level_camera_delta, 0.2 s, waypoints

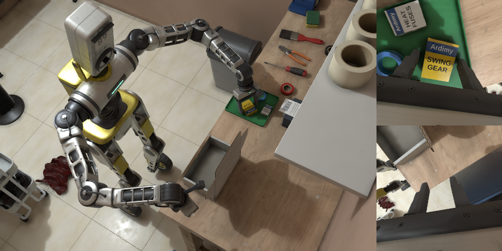R -110 1340 461, 20 97 16, 62 0 -78, 40. L 146 1537 987, 12 97 -23, -87 -1 -49, 72. Base. Camera 1560, -7 86 50, 100 9 0

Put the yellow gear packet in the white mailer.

R500500500 L501501501500500500500 B500500500
